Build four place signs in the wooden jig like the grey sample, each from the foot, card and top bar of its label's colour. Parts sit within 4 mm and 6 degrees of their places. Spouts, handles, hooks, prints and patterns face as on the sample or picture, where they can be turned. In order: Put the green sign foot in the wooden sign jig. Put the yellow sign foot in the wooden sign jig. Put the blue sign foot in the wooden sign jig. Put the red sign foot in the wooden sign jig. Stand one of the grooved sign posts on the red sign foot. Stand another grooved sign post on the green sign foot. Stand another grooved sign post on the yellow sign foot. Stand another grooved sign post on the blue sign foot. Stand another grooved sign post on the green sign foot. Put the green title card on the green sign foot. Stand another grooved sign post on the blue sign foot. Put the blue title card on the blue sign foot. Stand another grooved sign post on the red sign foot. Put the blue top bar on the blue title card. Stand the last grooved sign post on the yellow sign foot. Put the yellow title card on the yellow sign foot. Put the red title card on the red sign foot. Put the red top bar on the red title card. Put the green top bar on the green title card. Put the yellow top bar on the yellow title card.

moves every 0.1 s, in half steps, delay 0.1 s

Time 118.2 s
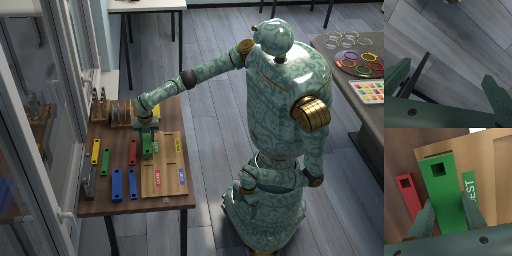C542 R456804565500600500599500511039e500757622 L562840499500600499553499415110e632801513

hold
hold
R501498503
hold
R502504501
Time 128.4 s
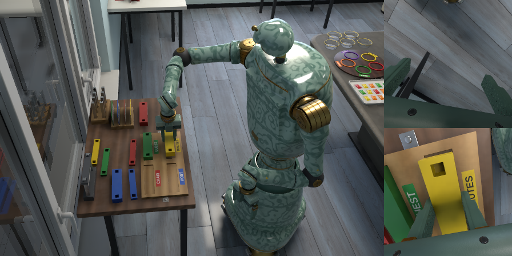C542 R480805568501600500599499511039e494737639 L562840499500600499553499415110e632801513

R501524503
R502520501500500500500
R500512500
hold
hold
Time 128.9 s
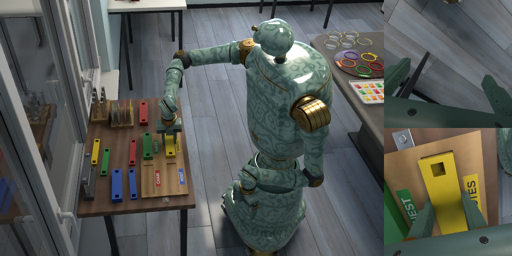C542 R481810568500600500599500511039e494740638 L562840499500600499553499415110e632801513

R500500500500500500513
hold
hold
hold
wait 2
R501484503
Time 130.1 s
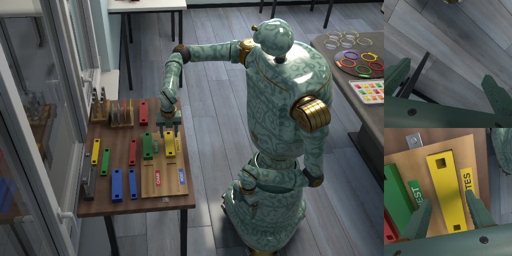C542 R480794568500600500599500511052e493730640 L562840499500600499553499415110e632801513

R502410501
R502418501
R500438500
R500460500
R500480500
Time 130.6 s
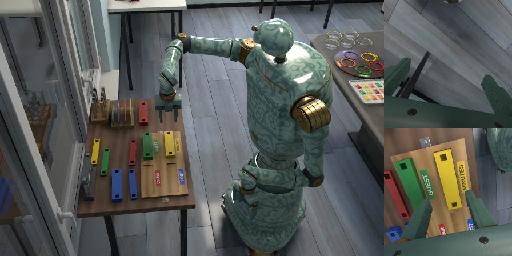C542 R480774568500600500599500511052e493719640 L562840499500600499553499415110e632801513

hold
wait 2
R502498501
B501500502
B504498506
B508496512
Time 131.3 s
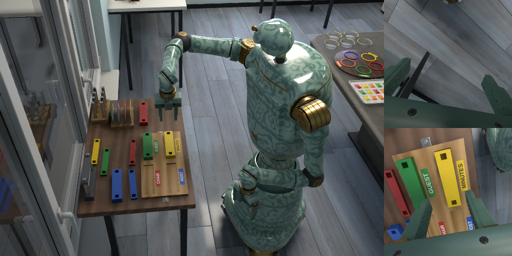C542 R480773567500600500599500512052e492718639 L562840499500600499554499416110e631801514

B513495518
B517494524
B520492529
B523491533
B525490536
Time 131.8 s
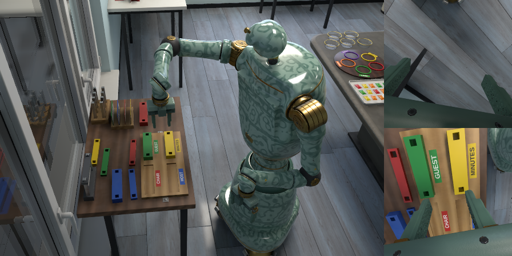C542 R472773554500600500598500522052e477718626 L560840494500600499562499421110e628801515

B525490537
B526490538
B526490538
B525491535
B523492532
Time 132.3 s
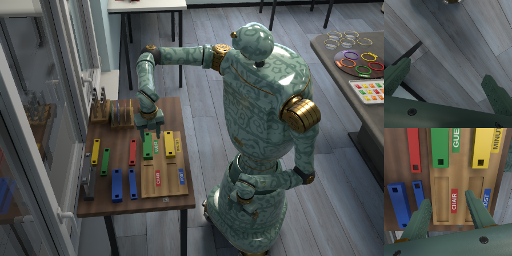C542 R462774533500600500593500536052e457718605 L558840486500600499573499431110e622801517

B520492529
B516493525
B513495519
B509497512
B505498506
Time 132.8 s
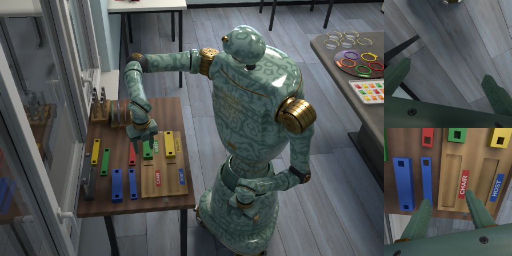C542 R458774520500600501590499543052e446718591 L558840481501600499578499438110e619801518

hold
hold
hold
hold
hold
R500500500500500500503
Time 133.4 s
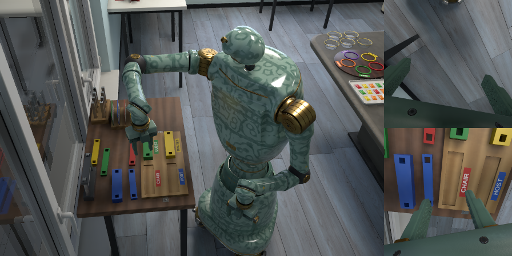C542 R457774519500600500590500544052e446718591 L558840481501600499578499438110e618801518

R491500497500502500500
R477502494500504500500
R458516487500510500500
R443534482500516500500
R433544478500520500500
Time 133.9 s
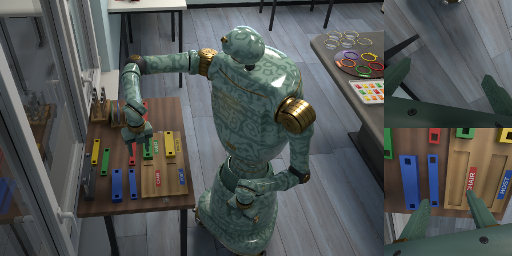C542 R450776517501600501592499538055e446721589 L558840481500600499578499438110e619801518

R430550477499520502500
R430556477499520502500
R433562478499522502500
R450562484499520502500
R466562488497516501500
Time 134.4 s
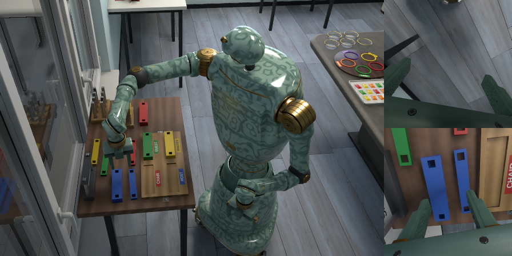C542 R432792511501600501598499520055e449731580 L558840481501600499578499438110e619801518

R483548494
R494534498499502502500
R501516498
hold
hold
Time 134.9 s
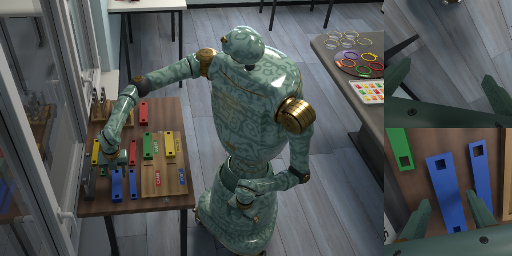C542 R429802510500600501599499514055e451736578 L558840481501600499578499438110e618801518

hold
R499512502
R501524503
R502532501
R500534500
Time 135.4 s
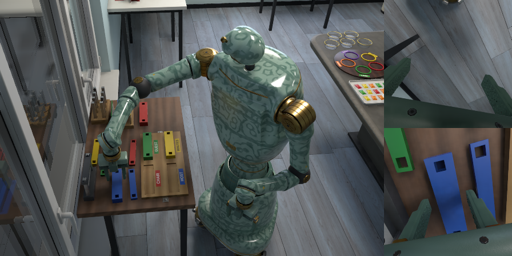C542 R429806510500600500599500514055e451738578 L558840481501600499578499438110e618801518

R500530500
R502524501
hold
hold
hold
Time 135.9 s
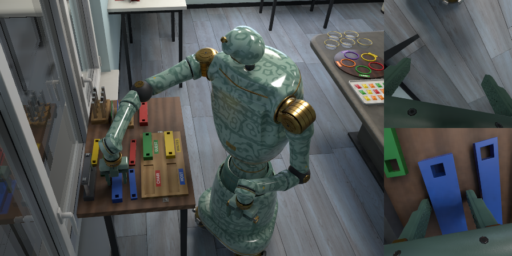C542 R429811510500600500599500515055e452741577 L558840481500600499578499438110e618801518

R499500502500502500460
R500500500500502500460
R502500501500500500460
R502498501500500500490
R500498500500500500490
R500498500500500500490
hold
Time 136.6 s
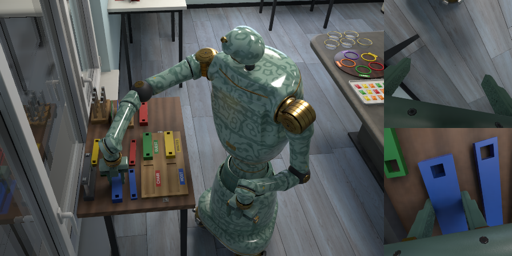C542 R429811510500600500599500514039e452741577 L558840481501600499578499438110e618801518

hold
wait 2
R504482501
R511466504
R541458510
R571460515e479468539
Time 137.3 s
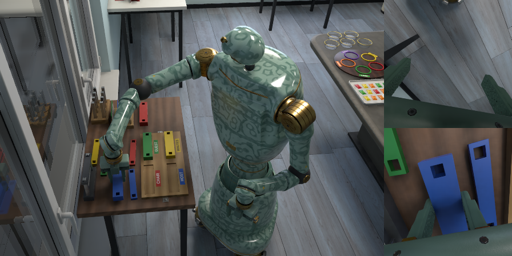C542 R433806511500600500599500514039e450738580 L558840481501600499578499438110e618801518

R593470521500502500500
R603482522
R604490523501502498500
R607492521501502498500
R605494521501502498500
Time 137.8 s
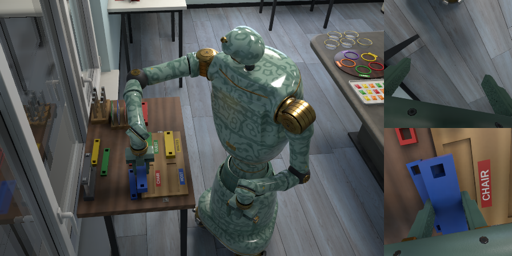C542 R460801517499600500599501512039e447733587 L558840481501600499578499438110e618801518

R607496521501502498500
R603500522
R593506519501502498500
R564516512
R531520507
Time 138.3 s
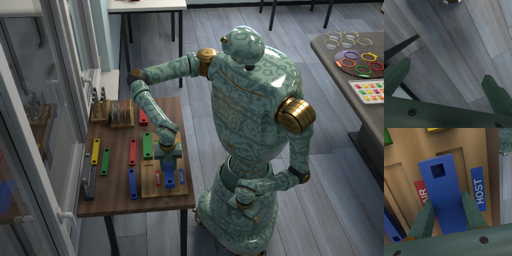C542 R484803522500600500599500510039e448732583 L558840481500600499578499438110e618801518

R514514503
hold
hold
hold
R499510502497500501500
R499518502496500501500
